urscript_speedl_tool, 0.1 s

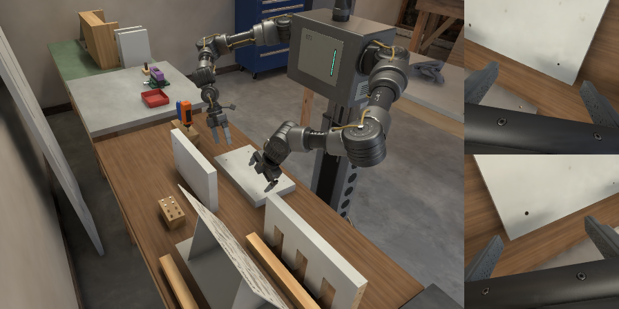R -48 809 1211, 25 88 -40, 46 -47 -76, 110. L 97 809 970, -24 89 40, 46 46 -76, 110. Base. Camera 937, -1 59 81, 100 1 0

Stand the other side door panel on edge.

speedl(in_tool([0.005, -0.057, 0.145, 0.00, 0.00, 0.00]), a=5) # right
rq_move(0) # right
speedl(in_tool([0.001, 0.063, 0.135, 0.00, 0.00, 0.00]), a=5) # left
rq_move(0) # left
set_base([0.000, 0.000, 0.00])
